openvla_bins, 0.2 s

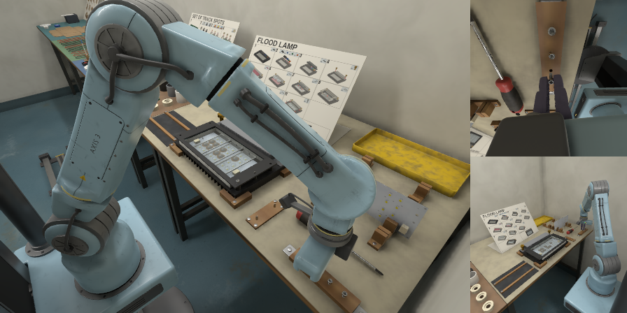R 159 194 484, 3 80 61, -64 48 -60, 8. Base. Camera 499, -3 -79 -61

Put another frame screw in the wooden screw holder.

128 133 132 128 128 128 0 128 128 128
